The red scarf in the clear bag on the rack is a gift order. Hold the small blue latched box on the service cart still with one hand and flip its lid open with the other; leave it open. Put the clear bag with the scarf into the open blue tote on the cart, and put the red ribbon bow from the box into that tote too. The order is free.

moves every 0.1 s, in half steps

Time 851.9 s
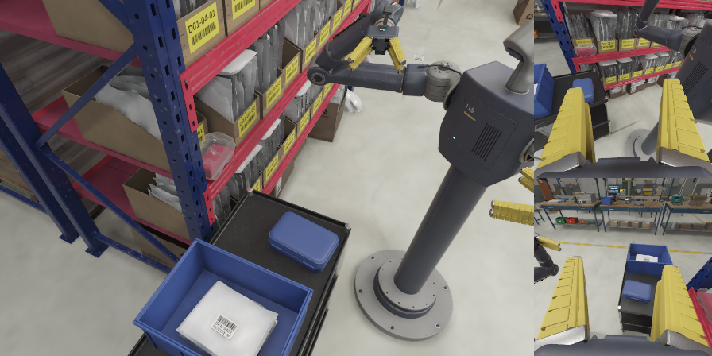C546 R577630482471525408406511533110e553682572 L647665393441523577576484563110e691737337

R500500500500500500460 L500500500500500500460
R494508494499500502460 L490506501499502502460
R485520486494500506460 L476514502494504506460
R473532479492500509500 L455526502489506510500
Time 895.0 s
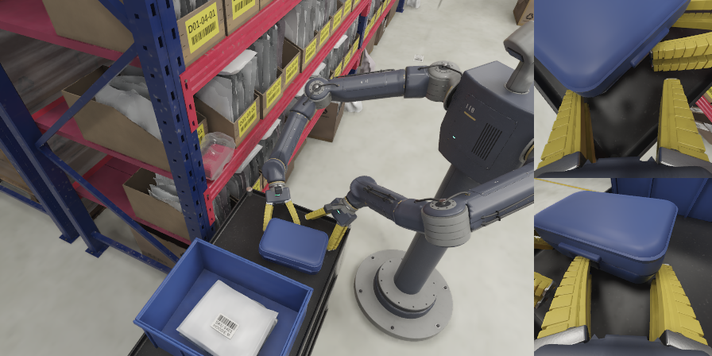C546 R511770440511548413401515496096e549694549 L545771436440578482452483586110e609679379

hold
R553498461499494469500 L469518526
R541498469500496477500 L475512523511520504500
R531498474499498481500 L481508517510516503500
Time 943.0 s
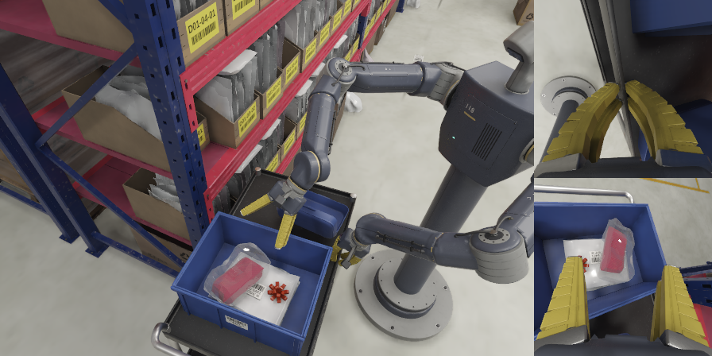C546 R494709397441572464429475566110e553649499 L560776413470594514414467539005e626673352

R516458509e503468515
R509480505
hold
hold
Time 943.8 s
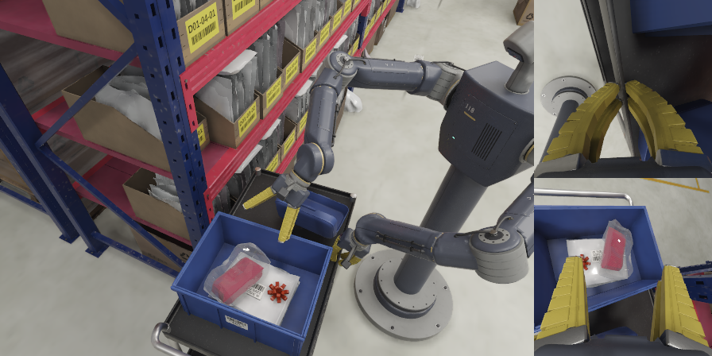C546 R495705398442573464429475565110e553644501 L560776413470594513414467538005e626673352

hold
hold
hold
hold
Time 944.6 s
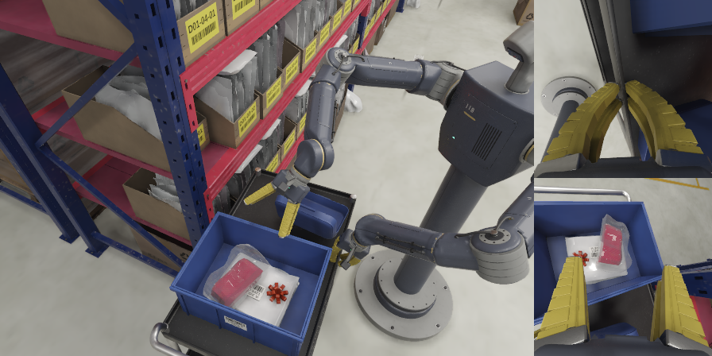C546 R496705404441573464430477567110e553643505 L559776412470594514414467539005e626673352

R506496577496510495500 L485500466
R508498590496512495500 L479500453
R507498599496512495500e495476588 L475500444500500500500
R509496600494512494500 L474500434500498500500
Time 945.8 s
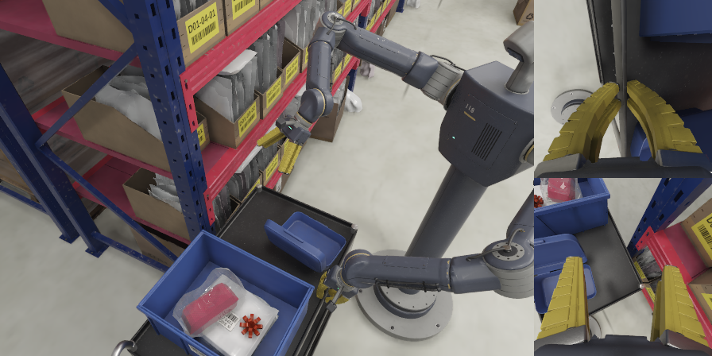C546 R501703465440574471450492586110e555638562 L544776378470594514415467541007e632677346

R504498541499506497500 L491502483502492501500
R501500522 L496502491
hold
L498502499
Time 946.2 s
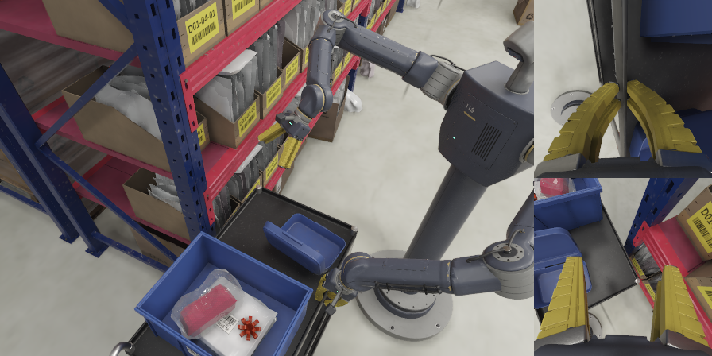C546 R502703469440575472451493587110e557638567 L544776377470594514415467540007e633677345

hold
hold
hold
hold
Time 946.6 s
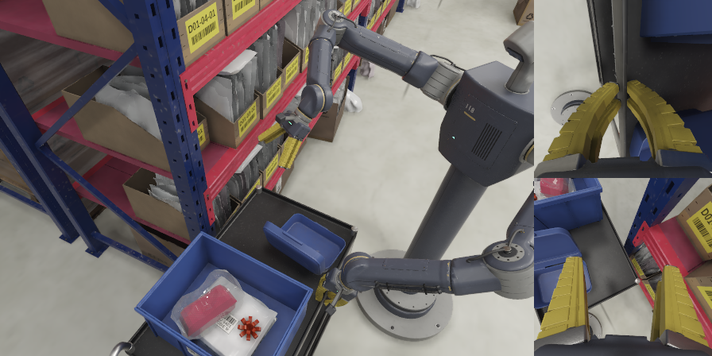C546 R502703469440575473451493587110e557638567 L544776377470594514415467540007e633677346

hold
L498502496502488501500
L493502492502484501500
L490502489500482500500
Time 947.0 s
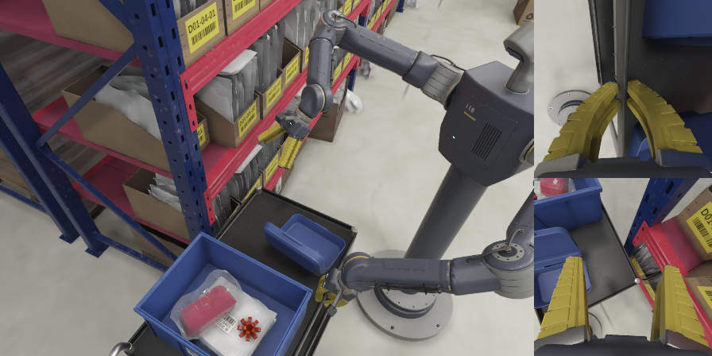C546 R502703469440575473451492587110e557638567 L543776376469594512413467536009e632677346

L488502488502482501500
L490502489502484501500
L492502490
L494502494502490501500
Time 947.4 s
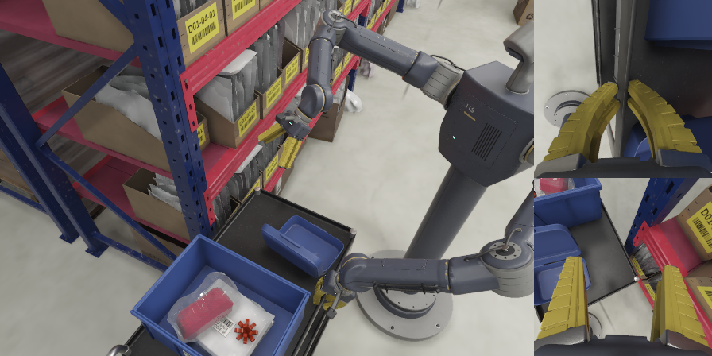C546 R502703469440575473451492587110e557638567 L541776374469594510411467533010e632677347

hold
hold
hold
L500502500503492499534
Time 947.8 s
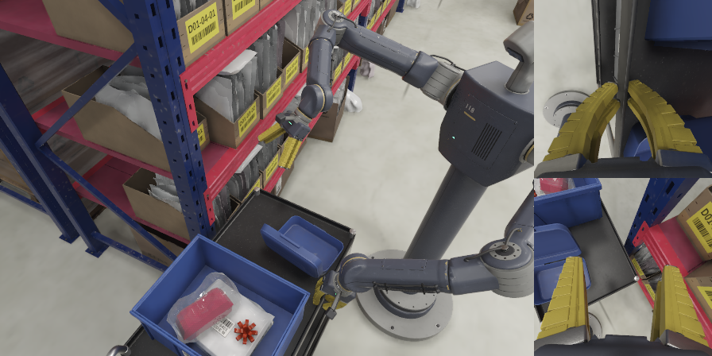C546 R502703469440575473451492587110e557638567 L541776374469594510411467532011e632677347

hold
hold
L498502499502492501500
hold
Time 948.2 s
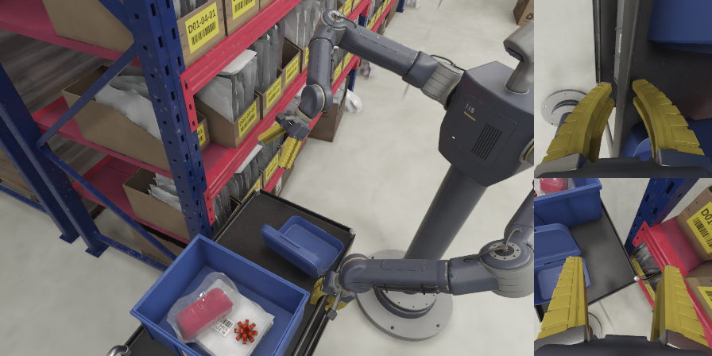C546 R502703469440575473451492587110e557638567 L541776374469594510410467530038e632678347

hold
L502498501
L504488500
L506474497
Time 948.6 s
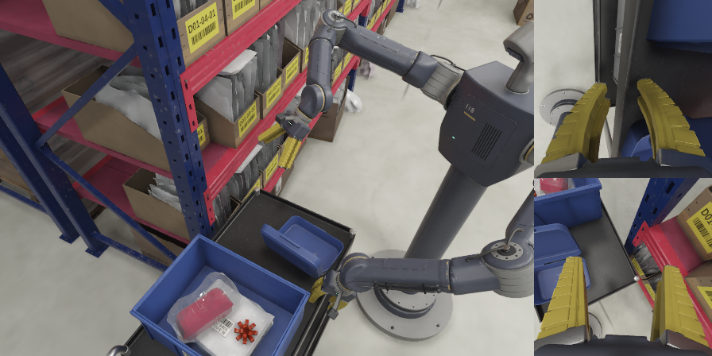C546 R502703469440575473451492587110e557638567 L542775374468594510410467529046e632677346

L512462495
L518456497501500503500
L528452500501498505500
L538450502502494508500
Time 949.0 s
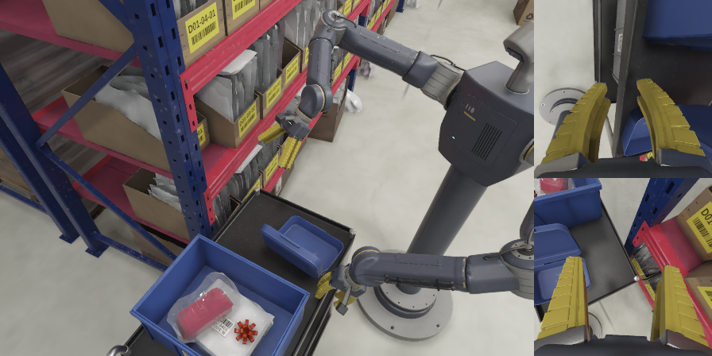C546 R502703469440575473451493587110e557638567 L547765373465593510411464527046e637670342

L551446504504492514500
L561442506504492516500
L563444507504492516500
L555450504505492515500e566472462
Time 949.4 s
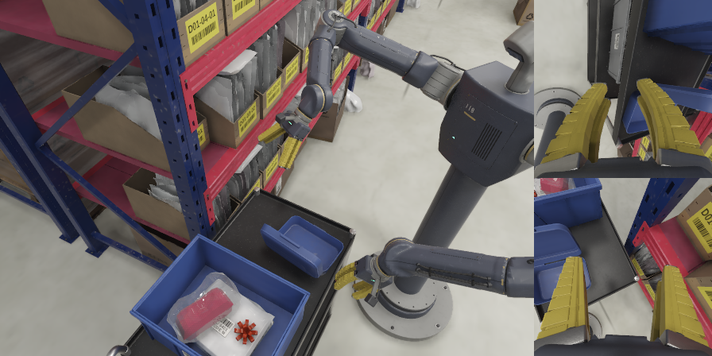C546 R502703469440575472451493587110e557638567 L560753374453588510415452521046e651661332

L542462504506494510500
L529474503503496506500
L515488502
hold
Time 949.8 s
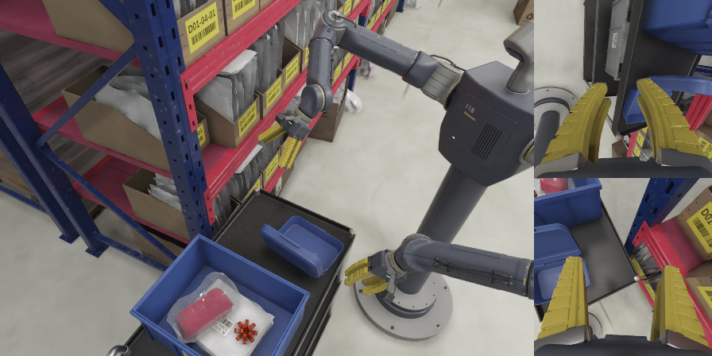C546 R502703469440575473451493587110e557638567 L565748375449585510416448517046e660658327

L502500501500500500500
hold
L500500500
hold
hold
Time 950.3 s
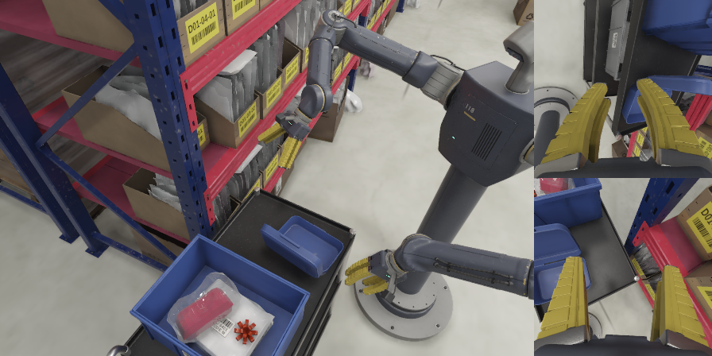C546 R502703469440575473451492587110e557638567 L565748375449585510416448517046e660658327

hold
hold
hold
hold
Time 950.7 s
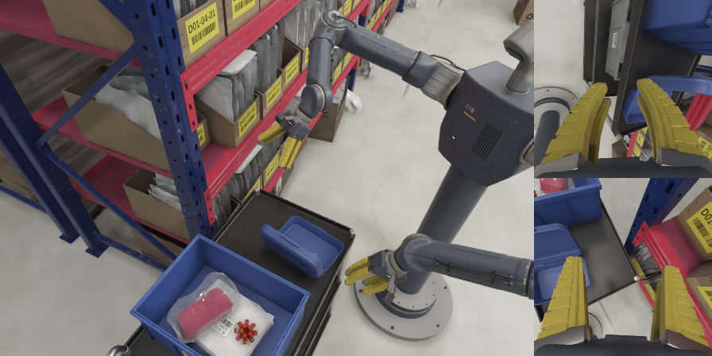C546 R502703469440575473451492587110e557638567 L565748375449585510416448517046e660658327

hold
hold
hold
hold
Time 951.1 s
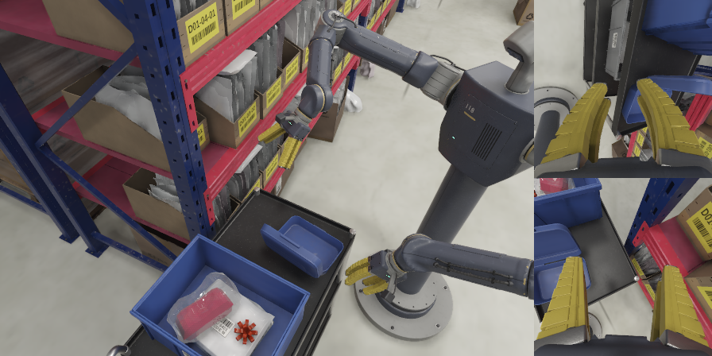C546 R502703469440575473451492587110e557638567 L565748375449585510416448517046e660658327

hold
hold
hold
hold
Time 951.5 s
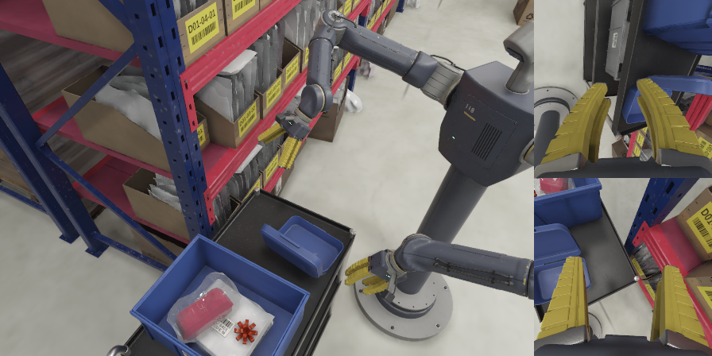C546 R502703469440575473451492587110e557638567 L565748375449585510416448517046e660658327

done
